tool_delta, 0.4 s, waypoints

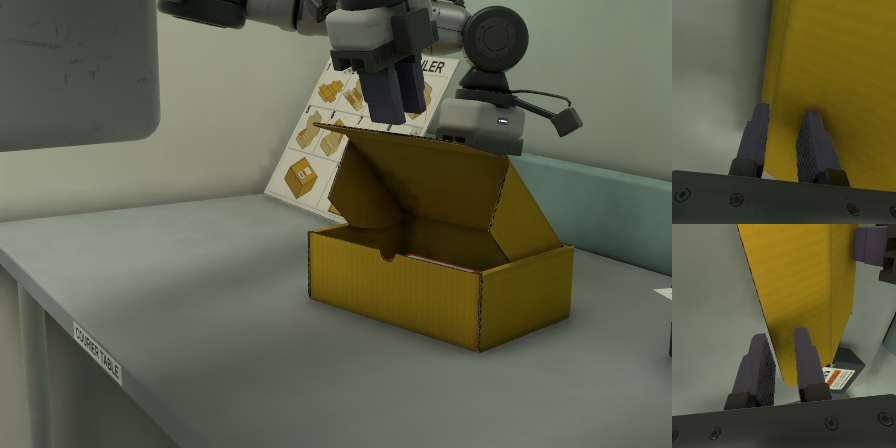R 59 103 950, 21 96 20, 69 -28 67, 20. L 155 219 1091, -13 98 -12, -71 -18 -69, 26. Base. Camera 336, 0 23 97, 100 0 0

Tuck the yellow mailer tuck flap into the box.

R514498503500500500500 L500500502501500499500 B500500500
